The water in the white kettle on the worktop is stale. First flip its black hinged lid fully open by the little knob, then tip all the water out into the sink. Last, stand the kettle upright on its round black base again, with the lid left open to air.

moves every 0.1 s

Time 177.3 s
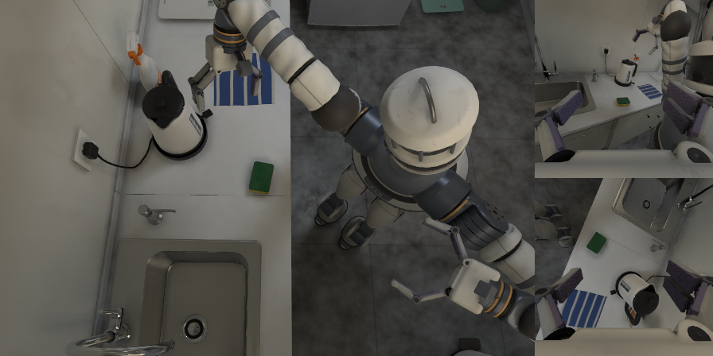C572 R477678354488592463412473462120e530650332 L567676270418519553548475584120e669705232

R500500500500500500494
R495503502502497502500
R488507506506493505486
R480511509510490507500
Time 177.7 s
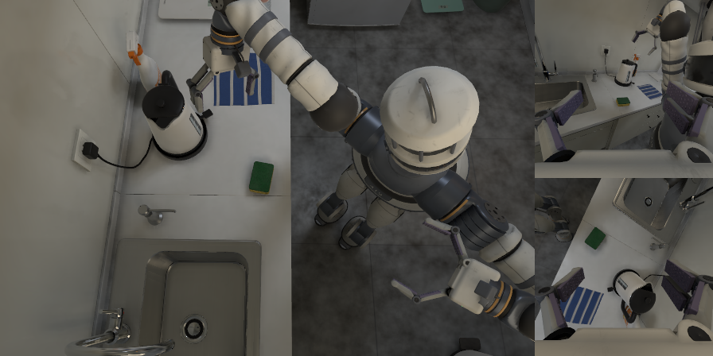C572 R474680355486593466415471456109e530650332 L567676270418519553548475584120e669705232

R476514510512488509481
R475515511513487509500
R476515511513486510493e490508493
R475515512513486510500e486512489
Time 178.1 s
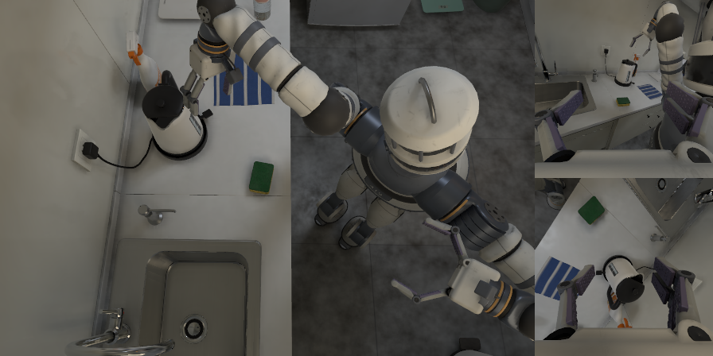C572 R465686359480596479428471437091e526651331 L567676270418520553548475584120e669705232

R475515511513486510492e484515487
R475515511512487510500e486513488
R475515511513487510493e488513489
R475515512513487510500e488514488
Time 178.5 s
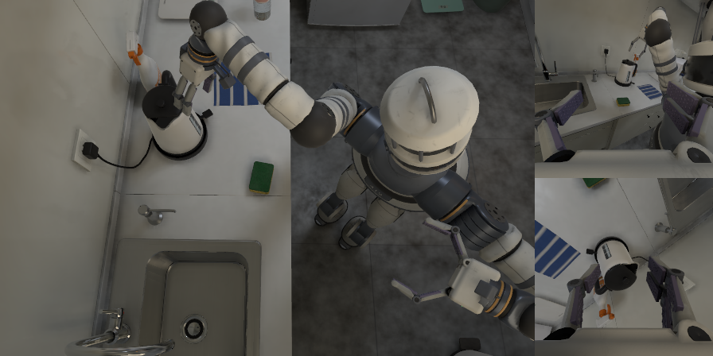C572 R455691363471595490444475421075e521656327 L567676270418519553548476584120e669705232

R475516511513487510492e486518487
R475516511512487510500e487516489
R475517511513486510493e491514491
R475516511513487510500e494510493
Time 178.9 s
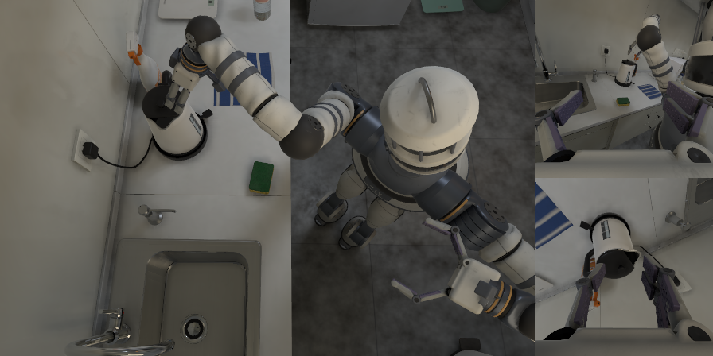C572 R445698368460592499463483409060e516662323 L567676270418520553548475584120e669705232

R475517511513487510494e495509494
R476516510512487510500e495507496
R479515509510488509500e494507497
R485511506507492506500e497505497
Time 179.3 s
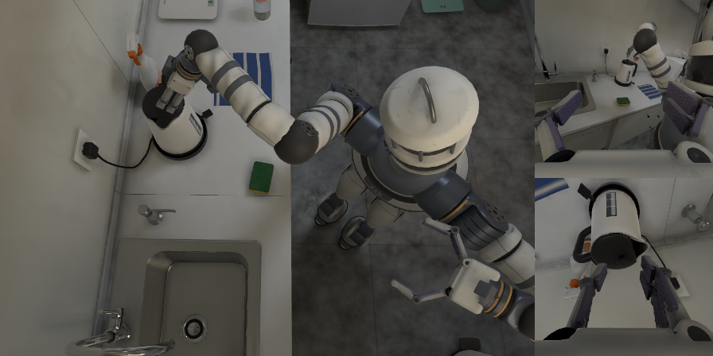C572 R436704372449586505480493402054e513665322 L567676270418519553548475584120e669705232

hold
hold
R500500500500500501500
hold
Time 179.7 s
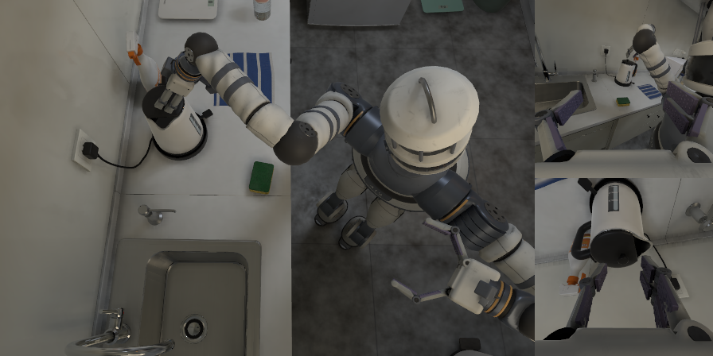C572 R435705372447585505482495402054e513666321 L567676270418519553548475584120e669705232

hold
R493507501500500500493
R486514502500500500492
R482520503
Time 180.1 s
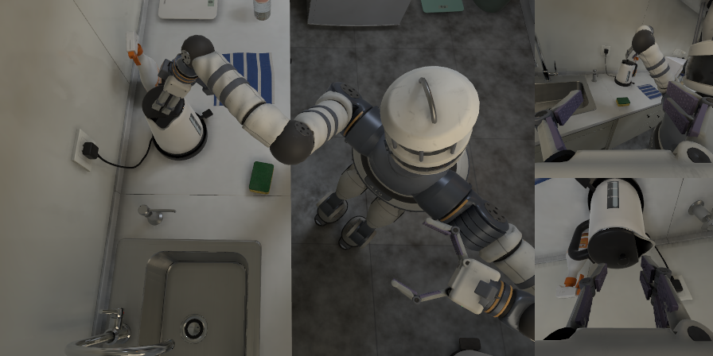C572 R432708372448585505482495402054e511667322 L567676270418519553548475584120e669705232

R484520503
R488517502
R492513501
R496508500
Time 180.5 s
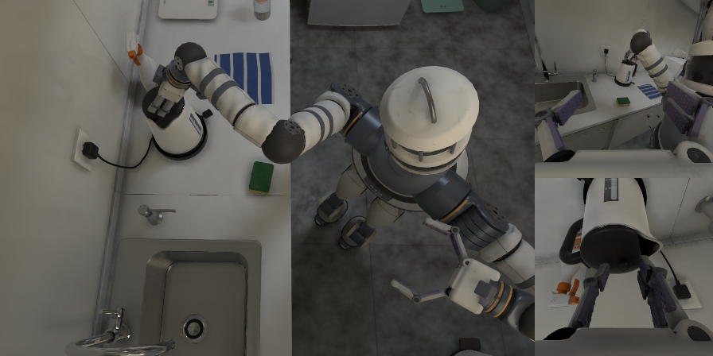C572 R428714373448585505482495402046e507669323 L567676270418519553548475584120e669705232

hold
hold
R500499500500500500469
hold
hold
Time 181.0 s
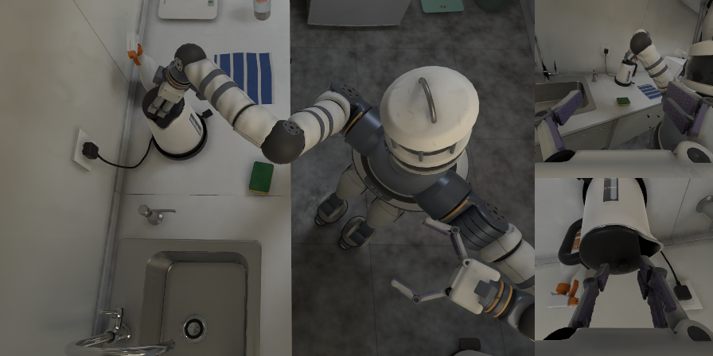C572 R428715373447585505482495402046e507669323 L567676270418519553548475584120e669705232

hold
hold
hold
hold
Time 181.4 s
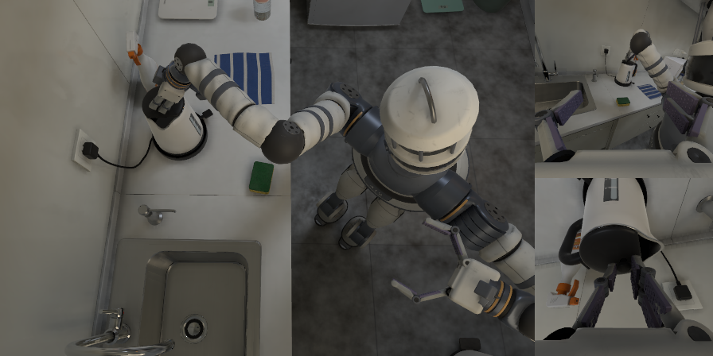C572 R428715373447585505481495402023e507669323 L567676270418519553548475584120e669705232

hold
R500496502494501501500
R500493504488501501500e495489516
R499489507482503501500e493484525
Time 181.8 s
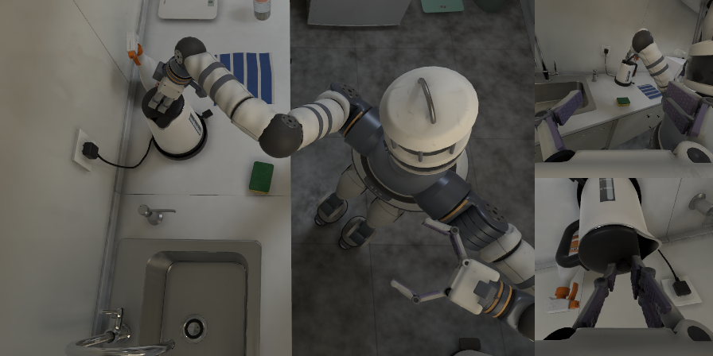C572 R427713374447585497481485403023e506667326 L567676270418519553549475584120e669705232

R500486508481503502500e494482528
R500487509481504502500e495483530
R500488510481504501500e495485529
R499490510481504500500e491492527
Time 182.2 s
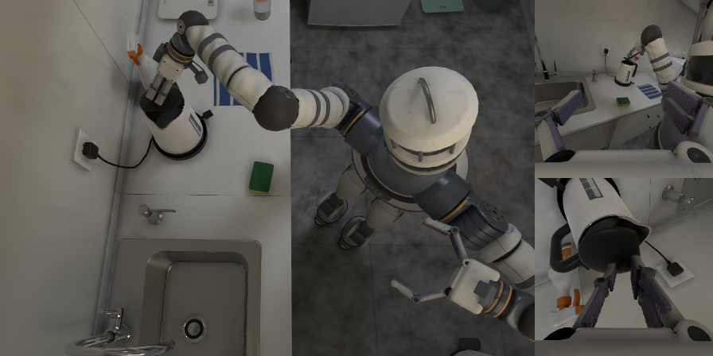C572 R427709377445581477477459412023e503661338 L567676270418519553549475584120e669705232

R499490511481504501500e489496525
R499492511482504501500e487501522
R498492512482505500500e486503523
R498493512481505499500e486505523
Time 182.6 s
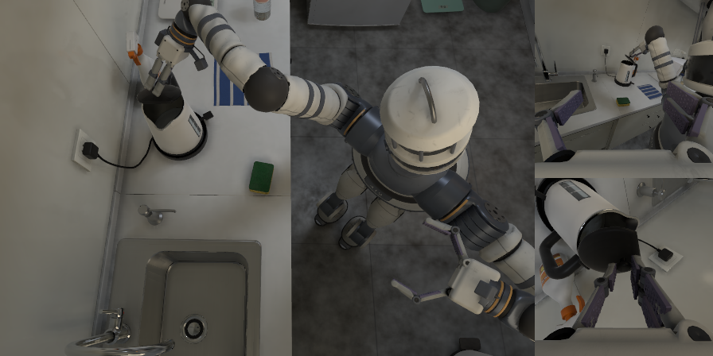C572 R427705381444572459474438426023e499660348 L567676270418519553549475584120e669705232

R498494513481505499500e487505524
R499495514481505499500e490502526
R498496515481505499500e494499529
R498497516481505499500e497498531
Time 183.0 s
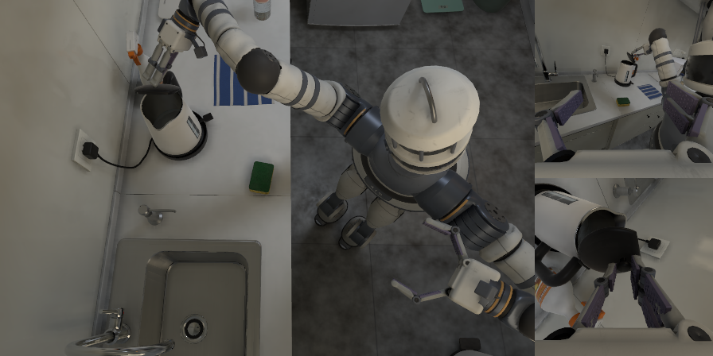C572 R427703386442559445470421447023e495660359 L567676270418519553549476584120e669704232

R499498515482505499500e498500531
R499499515481504499500e498502530
R499500515481504499500e495506528
R499501516481504499500e492510526
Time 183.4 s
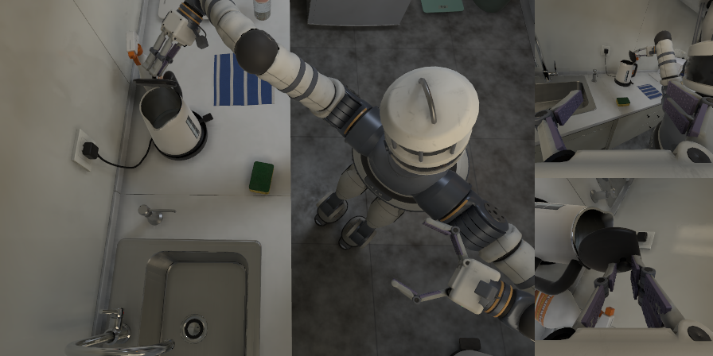C572 R426703392439543433468410471023e494661372 L567676270418519553549475584120e669705232

R499502515481504499500e493510525
R499503515481504498500e496509526
R498504515482504498500
R498504514483503498500
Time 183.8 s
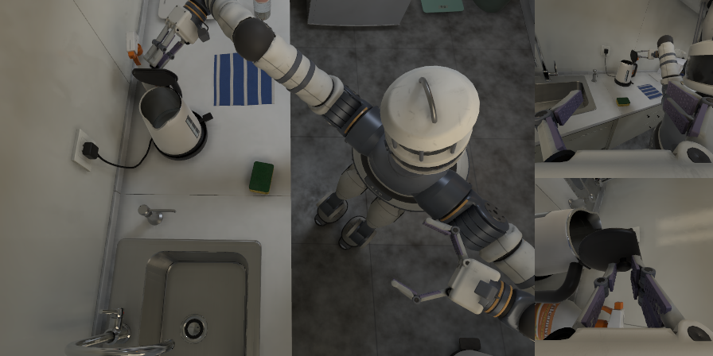C572 R426703397437527427467406493023e492665382 L567676270418519553549475584120e669705232

R499504511486503498500e498509517
R499503507492502498500
hold
R499502500500501499500
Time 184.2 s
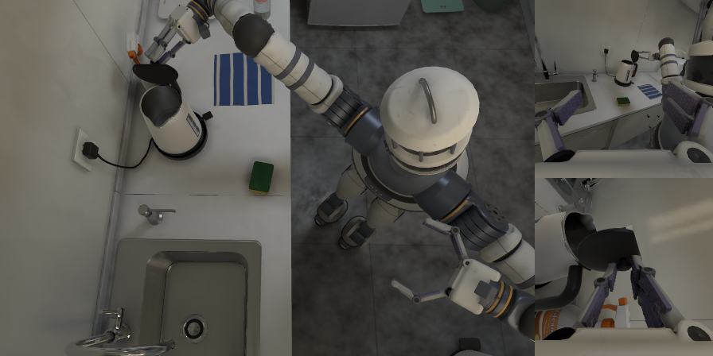C572 R426704400436518426466406506022e491667387 L567676270418519553548475584120e669705232

hold
hold
R499500500500500500500
hold
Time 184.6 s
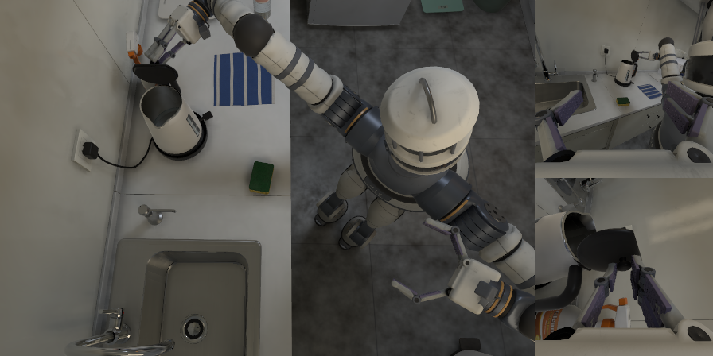C572 R426704400435518426466406507022e491667387 L567677270418519553548475584120e669705232

hold
hold
R500500500500500500500
hold
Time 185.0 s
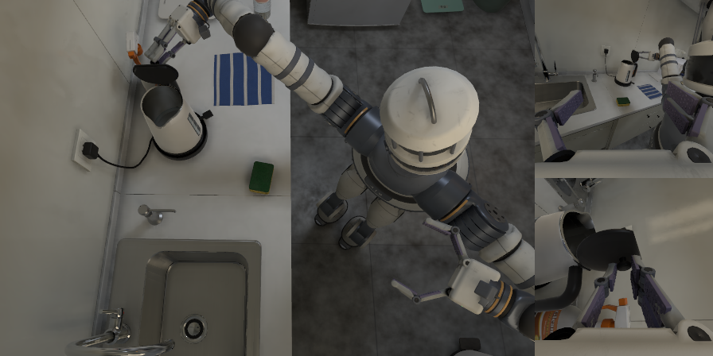C572 R426704400436518425467406507022e491667387 L567676270418519553548475584120e669705232

hold
hold
R499500500500500500514
hold
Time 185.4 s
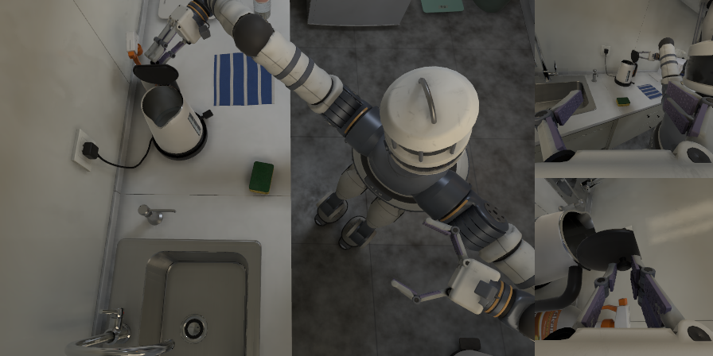C572 R426704400436518425467406506022e491667387 L567676270418519553548475584120e669705232

hold
hold
hold
hold
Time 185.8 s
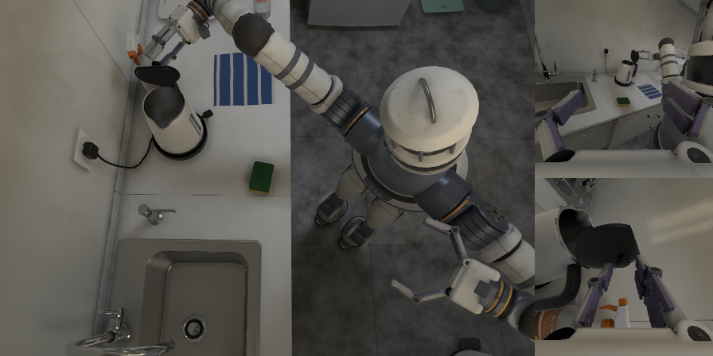C572 R426704400436518425467406507036e491667387 L567676270418519553548475584120e669705232

R502500502499501499505
R510499509496504497500
R517499515493507496500
R522501516489509495500
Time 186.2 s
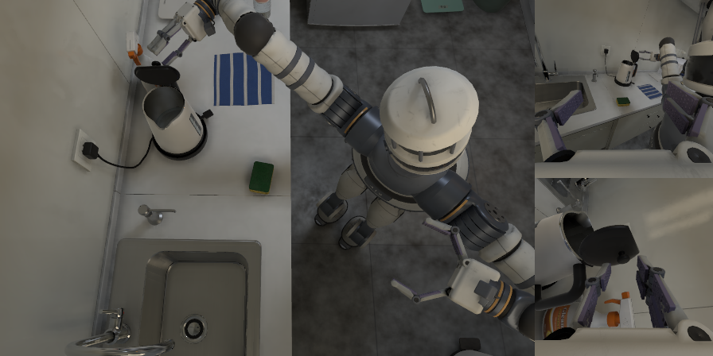C572 R430704403432516429464408514041e492667387 L567676270418519553549475584120e669705232

R521505512486510494500e498501498
R519508509485511494500e498501497
R517510506484511494503e499500497
R516512504484511493500e500500499
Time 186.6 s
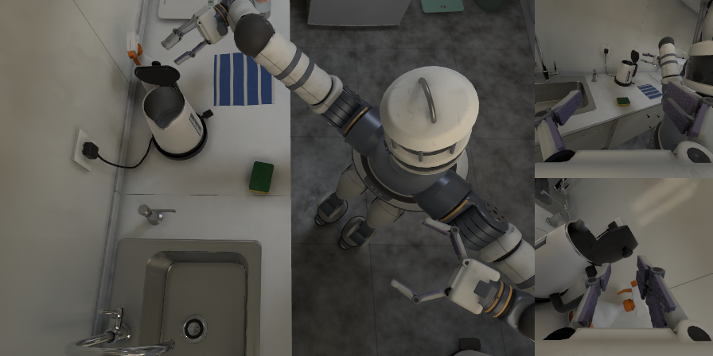C572 R438707407423507437461416538041e492666387 L567677270418520553548475584120e669705232

R514513503484510493504e500500499
R513515502485510493500e500501500
R512517502485511494505e499501501
R511518502485511493500e499502502
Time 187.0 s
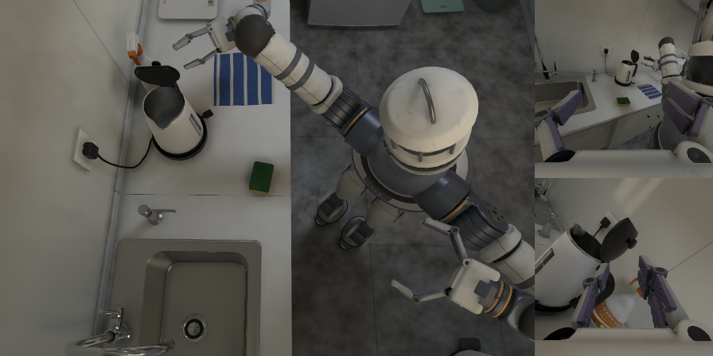C572 R443712408414502448462430560047e492667386 L567676270418520553549476584120e668705232

R509519502485511493500e498503503
R508521501485510493500e498504503
R508521501485511494500e498505504
R507523501485511494500e497506504
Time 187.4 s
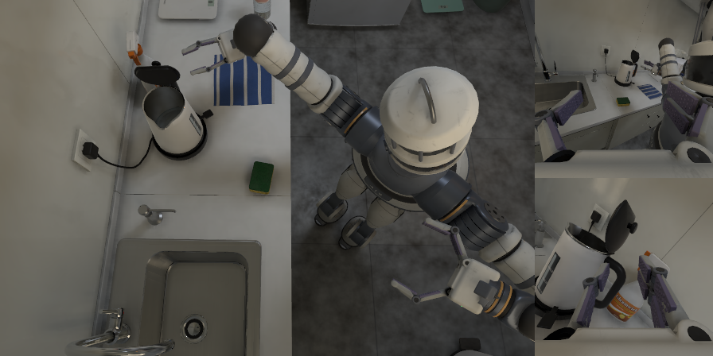C572 R446720408408500461467447578046e491668388 L567677270418520553548475584120e669705232

R505524501485511493500e497506505
R503525500484510493500e497507506
R502525500484510493500e496508506
R500527501485511493500e494511503
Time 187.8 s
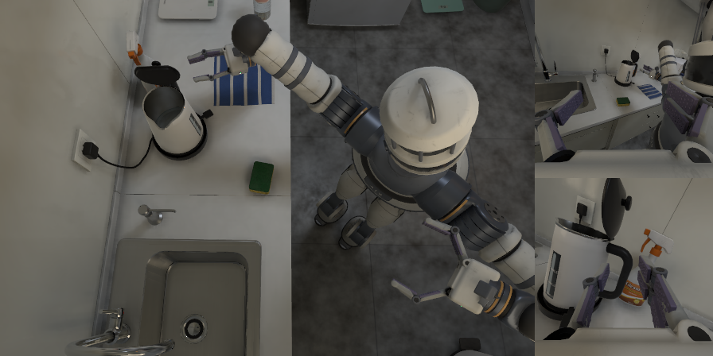C572 R447730408403502475475468591047e490671390 L567676270418519553548475584120e669705232

R498527501485511493500e492512500
R494528501485511493500e491513498
R488526501485511494500e491511496
R481522500487510494500e492508492
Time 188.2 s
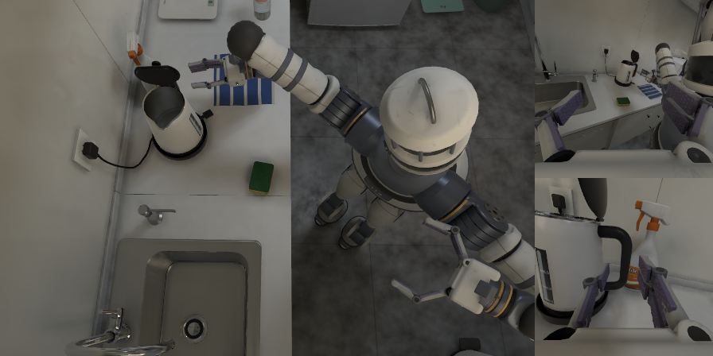C572 R444740409401506488488488599046e487675390 L567676270418519553548476584120e669705232

R479517499490508495500e493505489
R485509499494505497500e496501491
hold
R499500500
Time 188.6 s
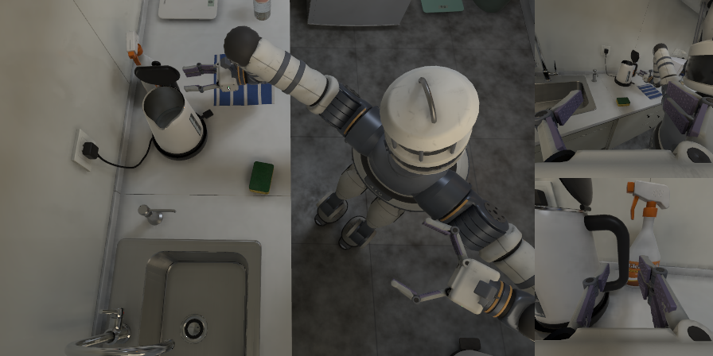C572 R439744409401508494493496600047e485677387 L567676270418519553548475584120e669705232

hold
hold
R493500500e498501495
R482501499e495503488
R473502498500501500500e495503487
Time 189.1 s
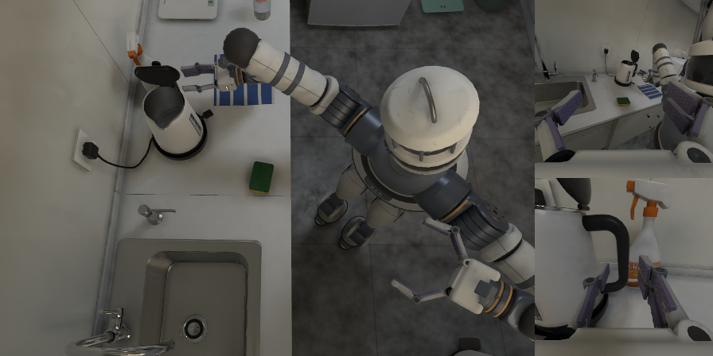C572 R436744409401509494493496600046e484677386 L567676270418519553548475584120e669705232

R470502497e496502489
R473502498
R478502498
R486502499
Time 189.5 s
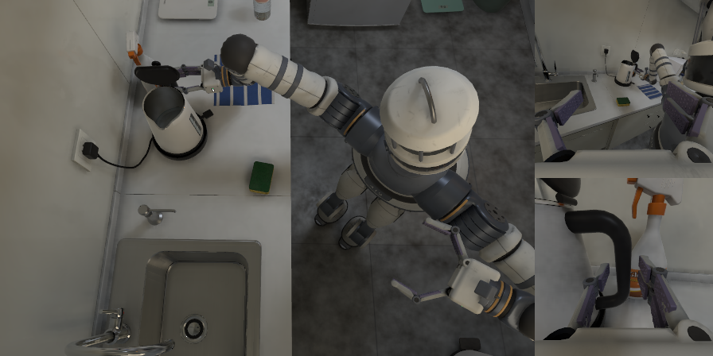C572 R426745408401508494494496600047e483678383 L567676270418519553548475584120e669705232

R493500499
hold
R500499500500500500460
R500500500500500500460
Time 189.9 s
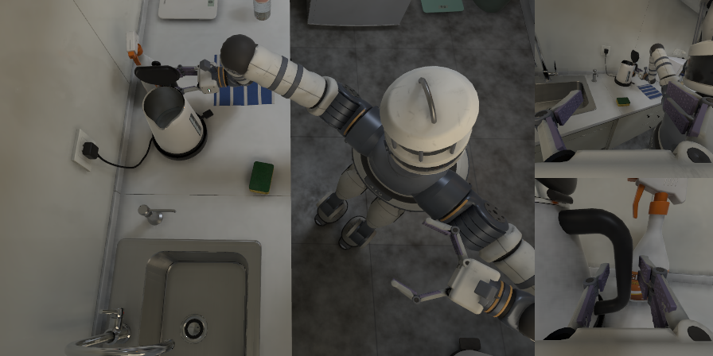C572 R424745408401509495494496600047e483678383 L567676270418519553548475584120e669705232

R500500500500500500460
hold
R500500500500500500463
hold
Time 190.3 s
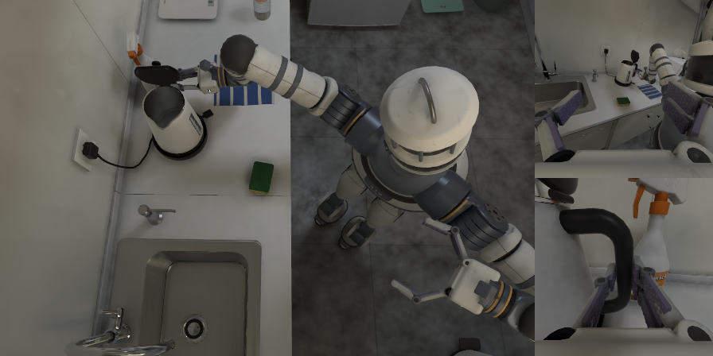C572 R424745408401509495494495600022e483678383 L567676270418519553548475584120e669705232

hold
hold
hold
hold
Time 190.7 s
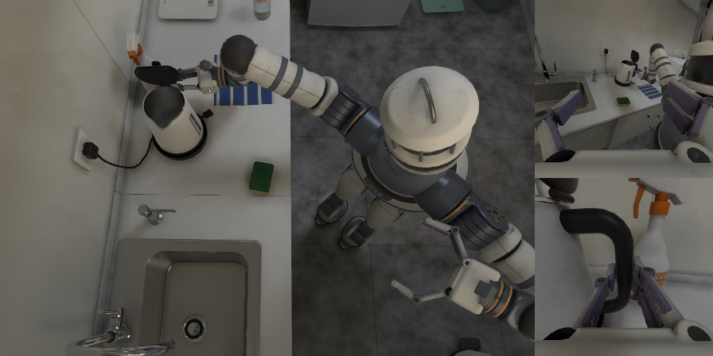C572 R424745408401509495494495600022e483678383 L567676270418519553548475584120e669705232

R500490501
R500479501e504487484
R500468500e505483473
R501466498e507482476
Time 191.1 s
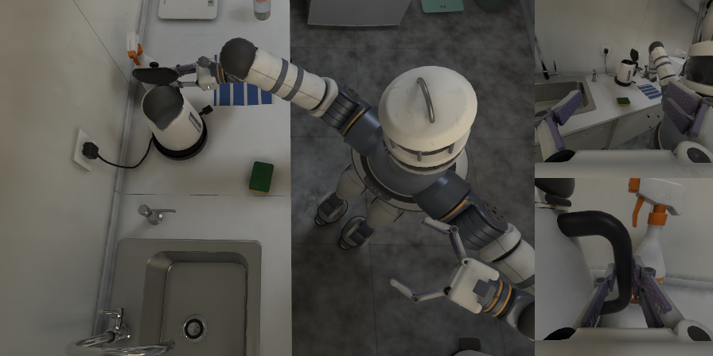C572 R424739408401510495494492599024e484675377 L566676270418520553548475584120e668705232

R501473498
R500484500
hold
hold
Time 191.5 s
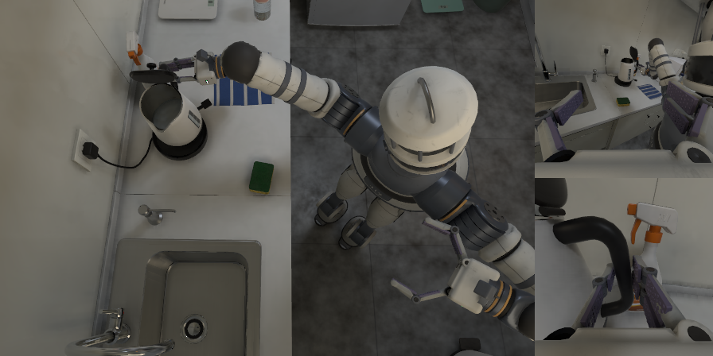C572 R424733408401509495494492600027e485672373 L567676270418520553548475584120e669705232

hold
R501479491496498500500e505492482
R501462481496496500500e512483469
R501451468496492500500e517480460
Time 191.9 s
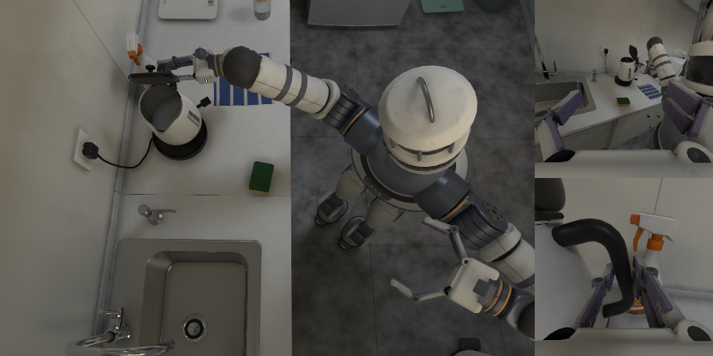C572 R424727405401510493492491599029e487669366 L566676270418520553548476584120e669705232

R501453460495489501500e518483462
R498459454496486501500e518486468
R495463450496484501500e519486475
R493467446497483501500
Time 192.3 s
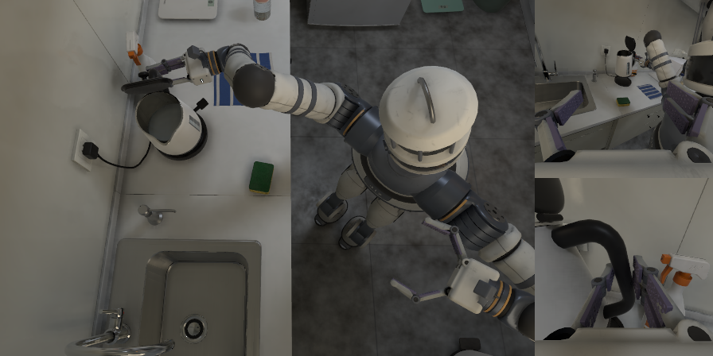C572 R423712388403509476475491596029e493664352 L567676270418520553548475584120e669705232

R492471444497483501500
R490474443498483501500
R489476441498482501500e511497484
R488478441499483501500
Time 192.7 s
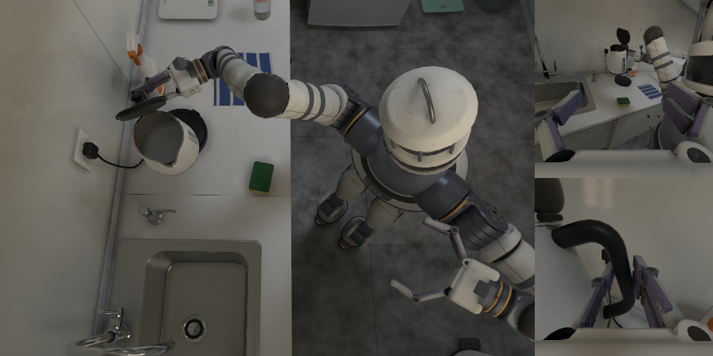C572 R419703367411509455454489588029e499661344 L567676270418520553548475584120e669705232

R487480441499483501500
R486480441499484502500
R486481441499484502500e503504489
R486482440500485502500e501507488
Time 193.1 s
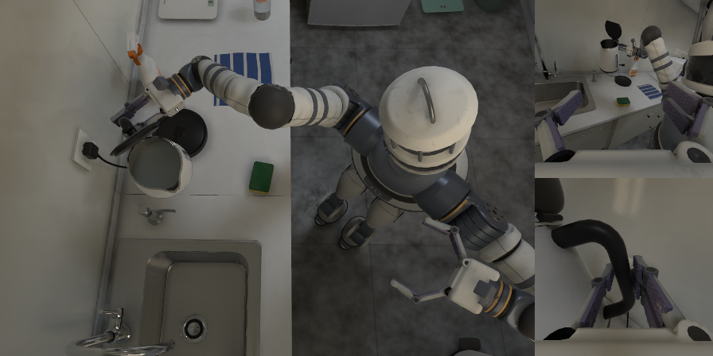C572 R413696344423508437436484575029e502662338 L567676270418520553548475584120e669705232

R486483440500486501500e499508489
R486483440501486502500e498508491
R486483441501487503500e495509493
R486484441502488504500e493512493
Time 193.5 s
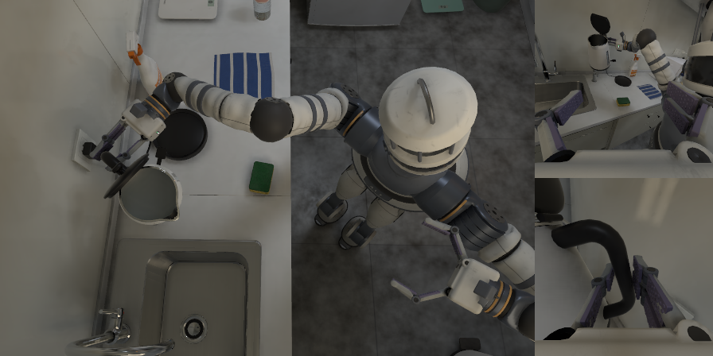C572 R407691320436508423424476561029e501666334 L567676270418520553548475584120e668705232

R487483441502488504500e492510497
R487484440502489505500e490512498
R488482441503490507500
R489484441504492509500
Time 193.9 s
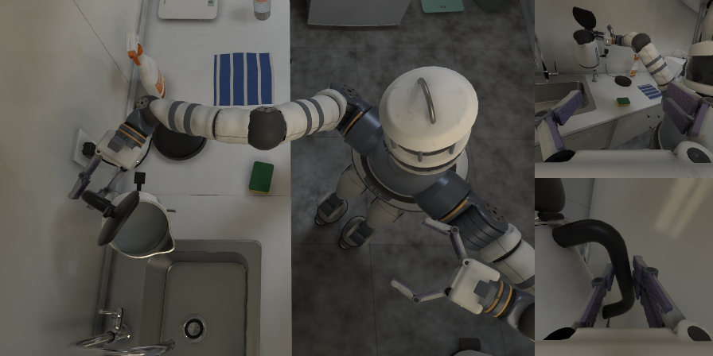C572 R402686297448509415419464546028e497671332 L567676270418520553548475584120e669705232

R491484444505494511500
R496489455506496514500
R501494469506499517500
R507501487505502518500e510505482
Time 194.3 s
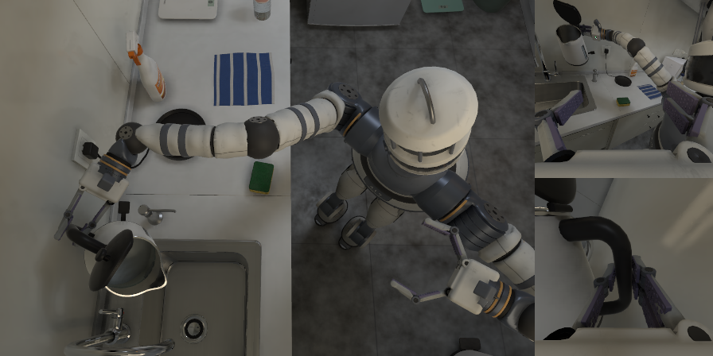C572 R400683278452508413425444536023e495677329 L566676270418520553548475584120e669705232

R511505498504504518500
R514506504503504518500e519497482
R517505504502504517500e519492487
R518504504501504516500e518490491
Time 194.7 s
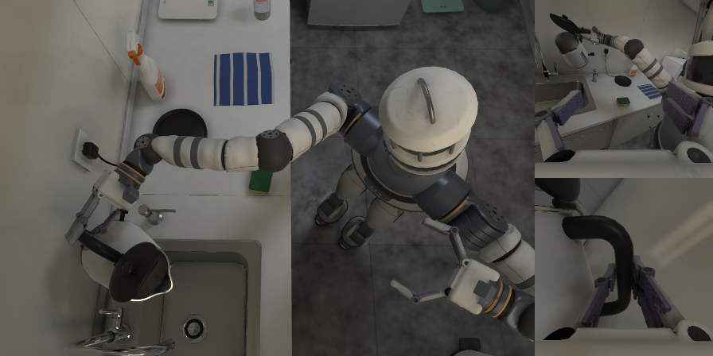C572 R403686278447502415442426535022e502676321 L566676270418520553548475584120e669705232

R518504503501504514500e517489494
R517503502500504513500e514489497
R517501502500503512500e512489499
R518502502500502511500e509491500
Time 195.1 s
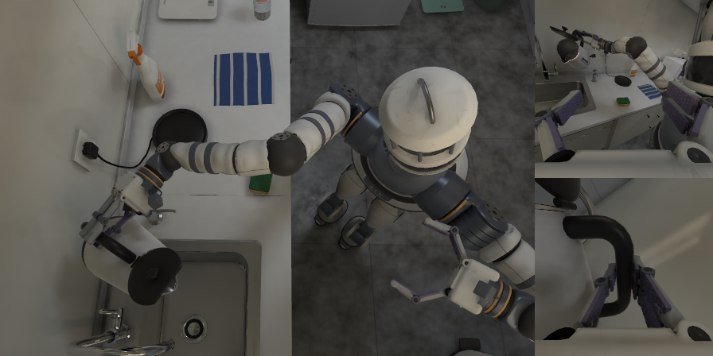C572 R411689279442491419464414536022e509673318 L567676270418520553549475584120e669705232

R517501502499502510500e507491502
R516500502498502510500e505494501
R515500501498501510500e505496500
R514500501499501509500e502495503
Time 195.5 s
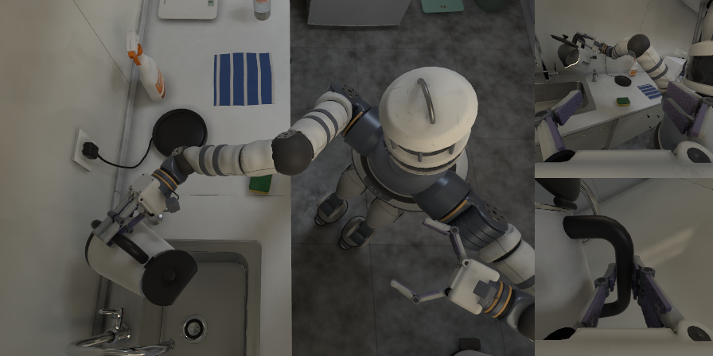C572 R417690279441483421477410536022e512671318 L567676270418520553548475584120e669705232

R514500500499501509500e499492507
R514501501498501510500e496489513
R515499501498501510500e493488516
R516502501498501510500e491490517
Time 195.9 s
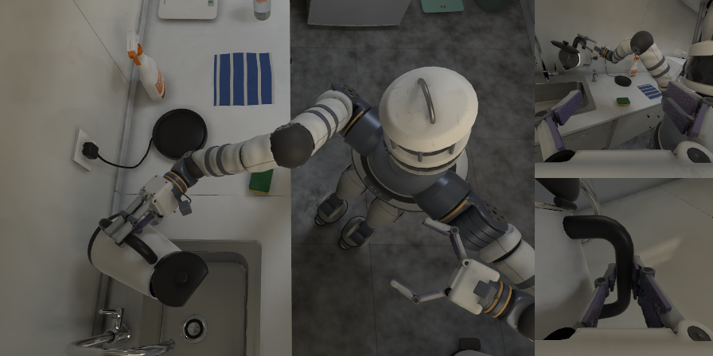C572 R422692280442475422490408537022e511667322 L567677270418520553548475584120e669705232

R516499500498500510500e491491517
R516501499499500510500e490495514
R516501499499500510500e490498512
R516500499499500511500e491500508
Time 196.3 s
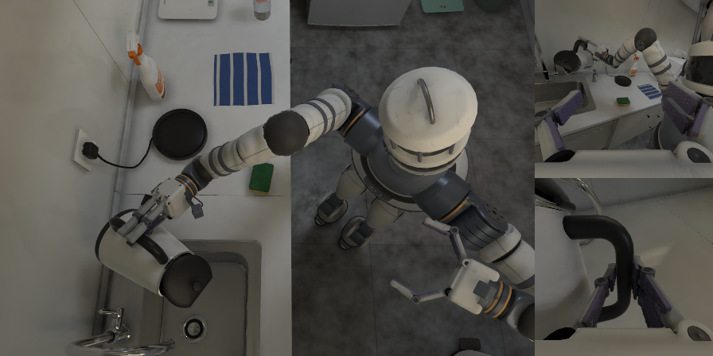C572 R428693280444468424502407538022e508664327 L567676270418520553548475584120e668705232

R516501499499499511500e491502506
R516501498499499511500e492504503
R516502497500500511500e494505500
R517502496501500511500e496506498
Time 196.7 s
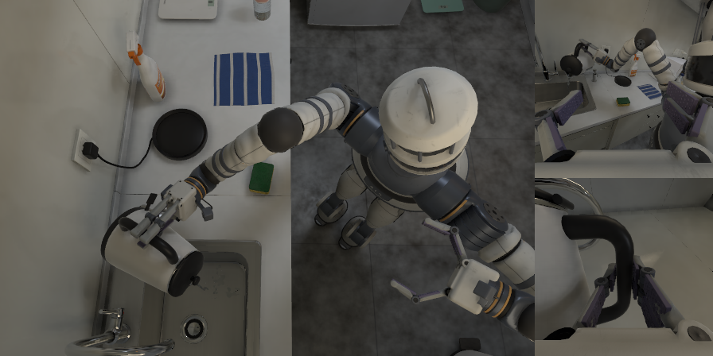C572 R434695279448461424514408538022e506665328 L566677270418520553548475584120e669705232

R517501495502499512500e495504500
R517503494502499512500e493504502
R517502494502499512500e493503504
R519504492504499512500e494503503
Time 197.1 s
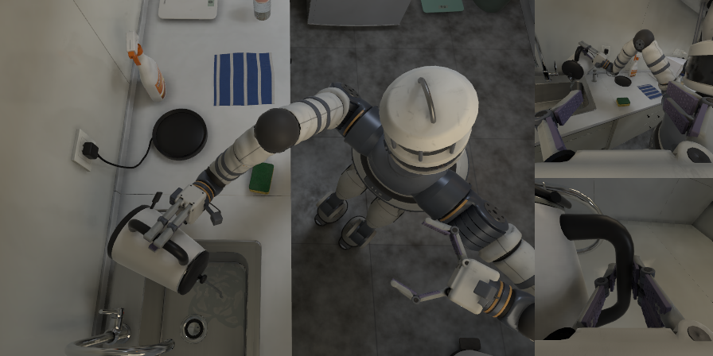C572 R440697277454456423526410535022e504666329 L567676270418520553548475584120e669705232

R520504491505499512500e496503502
R522503490505499514500e497502501
R522506489506499514500e497503500
R523506488506499514500e497503500
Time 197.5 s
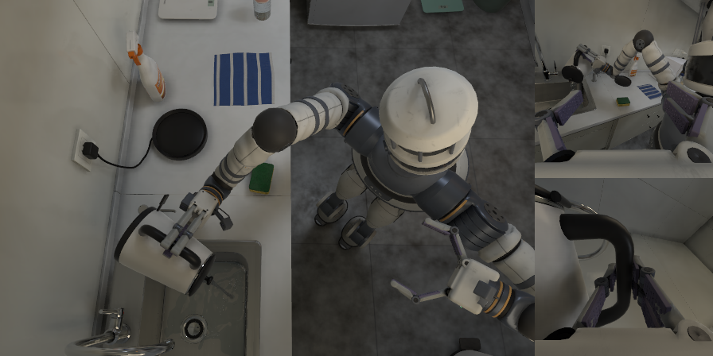C572 R448700274461456419539413529022e503667329 L567677270418520553548475584120e669705232

R522506489506500514500e498503499
R516505493504500510500e499503498
hold
R502498499
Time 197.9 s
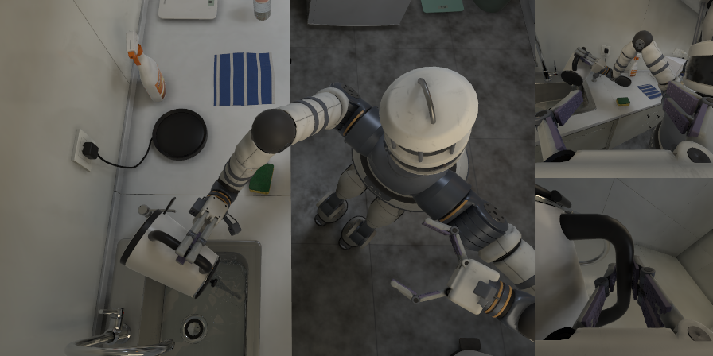C572 R454702271466456417549416525022e503668329 L567677270418520553548475584120e669705232

hold
R500498500501500503500
hold
R500498500501500504500
